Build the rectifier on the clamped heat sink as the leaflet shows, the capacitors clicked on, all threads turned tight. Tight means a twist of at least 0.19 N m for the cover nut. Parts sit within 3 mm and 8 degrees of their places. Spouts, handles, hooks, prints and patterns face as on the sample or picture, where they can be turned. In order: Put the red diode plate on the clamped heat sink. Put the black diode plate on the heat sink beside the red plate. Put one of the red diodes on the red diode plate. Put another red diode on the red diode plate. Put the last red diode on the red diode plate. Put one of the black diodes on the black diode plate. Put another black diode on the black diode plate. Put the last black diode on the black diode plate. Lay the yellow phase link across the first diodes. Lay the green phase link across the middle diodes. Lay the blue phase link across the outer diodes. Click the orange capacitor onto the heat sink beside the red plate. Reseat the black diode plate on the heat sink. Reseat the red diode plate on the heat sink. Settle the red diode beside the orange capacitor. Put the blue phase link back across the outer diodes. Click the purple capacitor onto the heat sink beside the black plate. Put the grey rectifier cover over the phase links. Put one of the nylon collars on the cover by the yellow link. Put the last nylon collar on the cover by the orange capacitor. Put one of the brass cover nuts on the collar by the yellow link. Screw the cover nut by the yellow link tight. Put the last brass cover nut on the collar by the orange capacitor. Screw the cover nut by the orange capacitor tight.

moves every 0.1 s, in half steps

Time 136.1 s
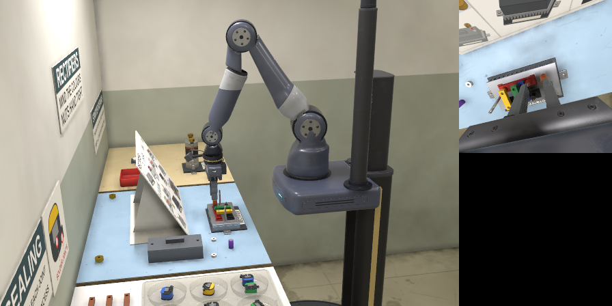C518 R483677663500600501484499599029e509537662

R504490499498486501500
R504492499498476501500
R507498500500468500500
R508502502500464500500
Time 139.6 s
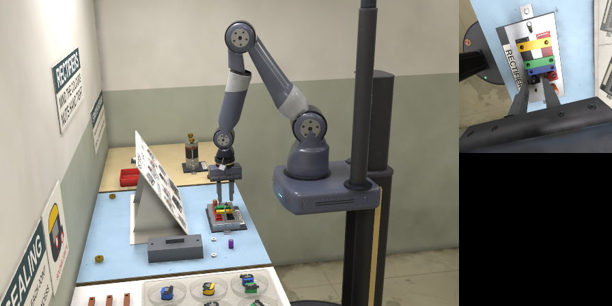C518 R493681663500600499402500479029e507538663

R500528500
R500522500
R500516500
R501508502
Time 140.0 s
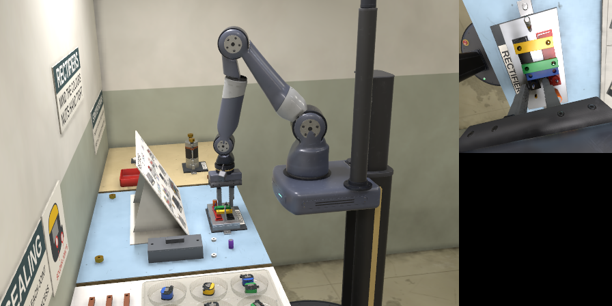C518 R493686663500600499402500479029e502543663

R501502502
hold
R502500499500500500497
hold
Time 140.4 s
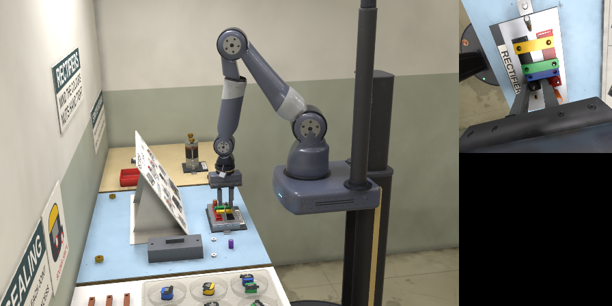C518 R493686663500600499402500479026e501543663

R501498502500500500497
hold
R501500502500500500497
hold
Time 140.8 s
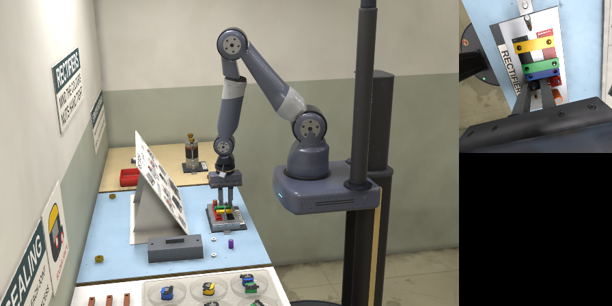C518 R493686663500600499402500479020e501543663

R500500500500500500497
hold
R500498500500500500497
hold
hold
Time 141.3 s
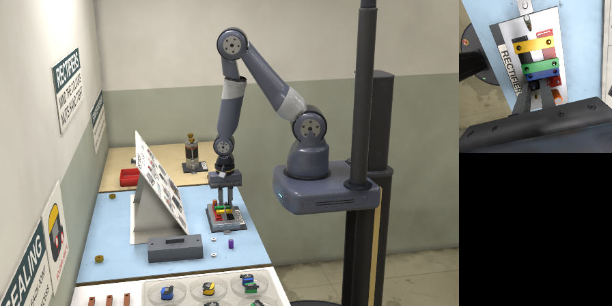C518 R493686663500600500402500479020e501543663

R503500501500502500500
R506500501500506500500
R507500500500508500500
R507500500500508500500
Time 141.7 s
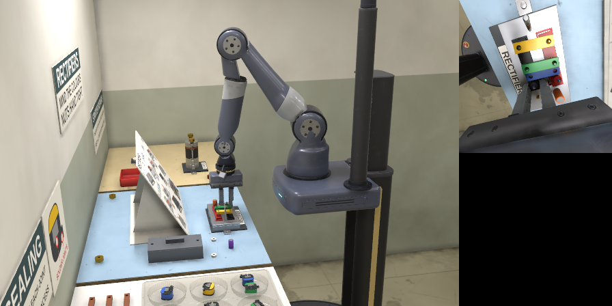C518 R494686663500600500402500482020e501543663

R506502501
R506502501500502500500
R503504501
R503504501
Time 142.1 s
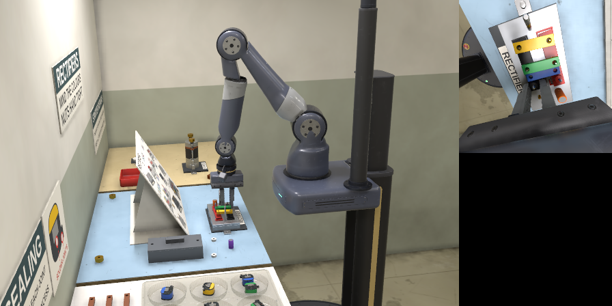C518 R494687663500600500401500484020e501543663

R501504502
hold
hold
R500500500
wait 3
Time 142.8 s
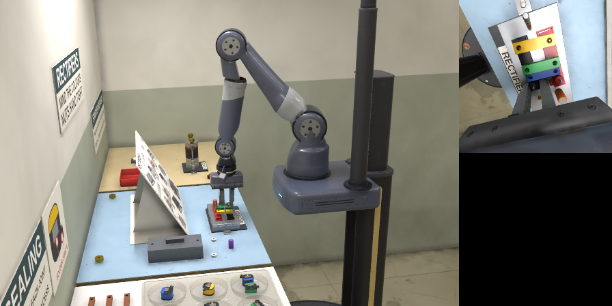C518 R494687663501600500401500484020e501544663

R501500502498500501509
hold
hold
hold
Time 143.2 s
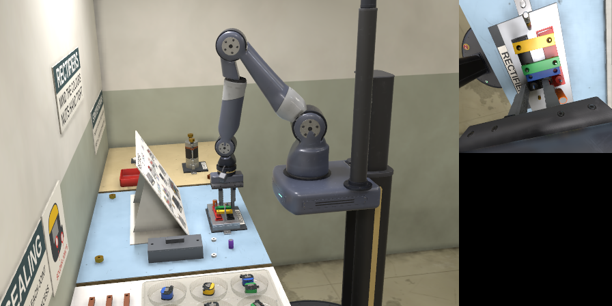C518 R494687663500600499401500484029e501544664

R502500499
hold
hold
hold
R501488502
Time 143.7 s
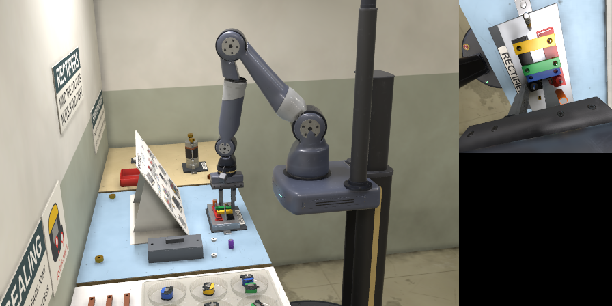C518 R494687663500600499401500484029e500544664

R501476502
R501464502
R503456501
R502464499
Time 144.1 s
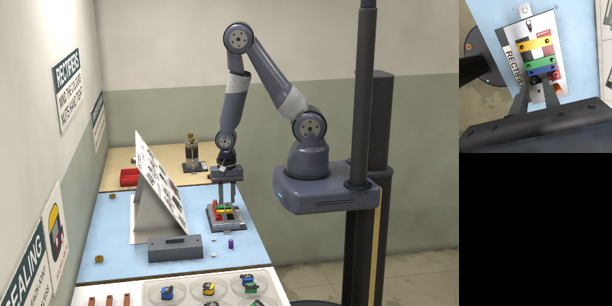C518 R494681663500600499401500484029e508538663

R497478499
R488488500
R480494499500498500500
R471498495500496500500
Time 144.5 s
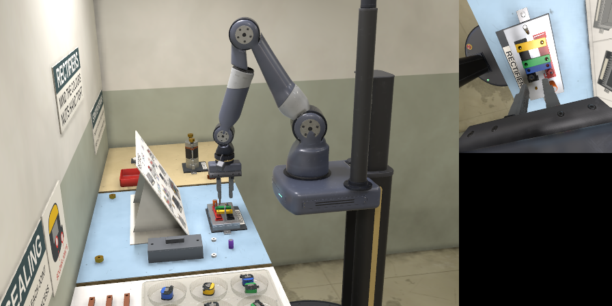C518 R492677663500600499401500484029e511535663

R465500494500496500500
R463502495500496500500
R469504497
R480512499500498500500
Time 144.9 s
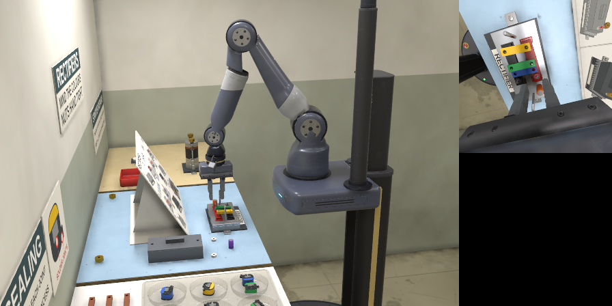C518 R484677661500600499402500481029e508537662

R496522501
R501526502
R501526502
R501522502
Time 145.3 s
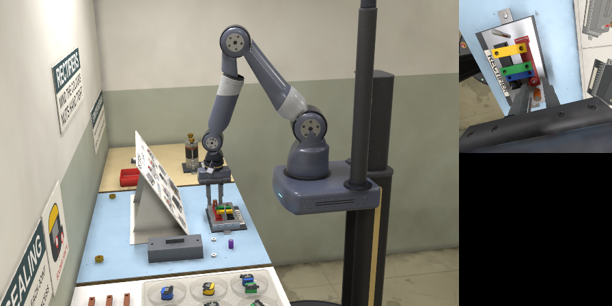C518 R484683662501600499402500481029e503542662

R500516500
R500510500
R502508499
hold
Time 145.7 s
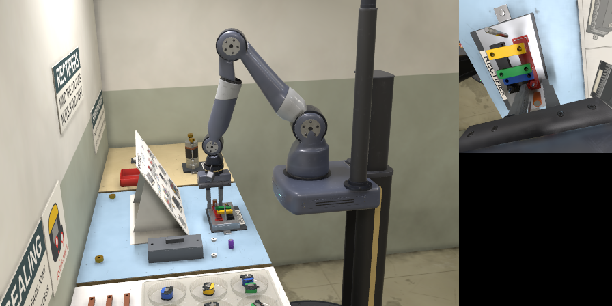C518 R484686661500600499402500481029e500544662

hold
R501500502501500502497
hold
R501498502500500500497
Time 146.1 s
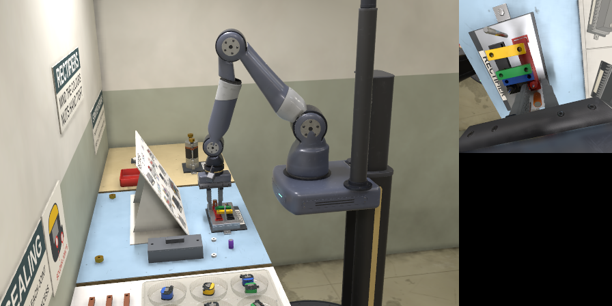C518 R484686661500600500402500481026e500544662

hold
R501500502500500500497
hold
R502500499500500500497
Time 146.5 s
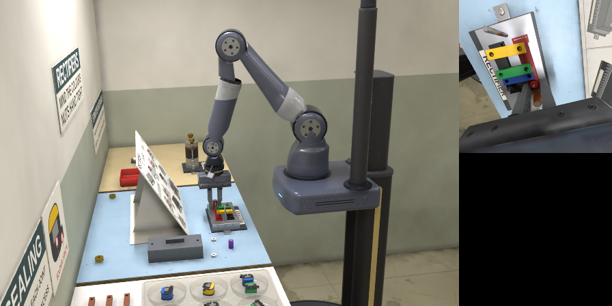C518 R484686662500600500402500480020e500544662

hold
hold
R501498502
hold
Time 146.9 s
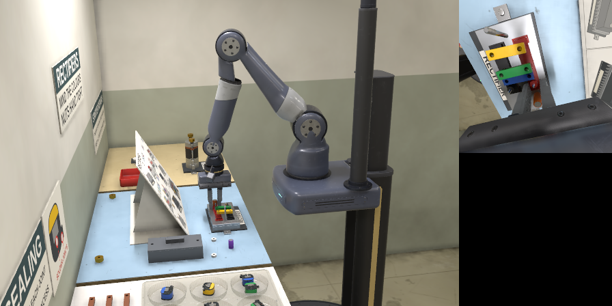C518 R484686661500600500402500481020e500544662

hold
hold
R503500501500502500500
R504500499500504500500
R506500498500504500500
